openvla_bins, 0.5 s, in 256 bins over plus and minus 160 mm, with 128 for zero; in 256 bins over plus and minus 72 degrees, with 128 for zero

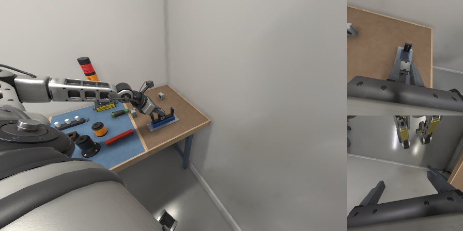R 239 114 86, 0 74 67, -82 -38 43, 110. L -64 -21 594, 59 31 75, 51 57 -64, 23. Base. Head 35 42. Camera 469, 0 -74 -67

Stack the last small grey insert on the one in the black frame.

128 128 128 128 128 128 255 128 135 134 128 128 128 40 128 128 128 128 128
